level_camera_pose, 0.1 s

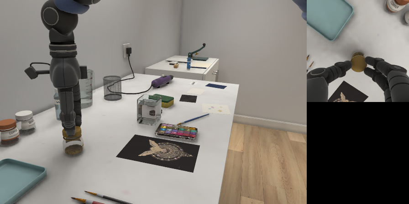R -208 258 544, 0 100 -1, -28 1 96, 31, tips 0 -26 175, 15 27 178, -15 27 178. Camera 338, 1 33 94, 100 -2 0
R448564386500600499472501596031t500500500i500500500m500500500

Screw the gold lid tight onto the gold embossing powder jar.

R448570386500600499502501600016t500503500i500495499m500496499
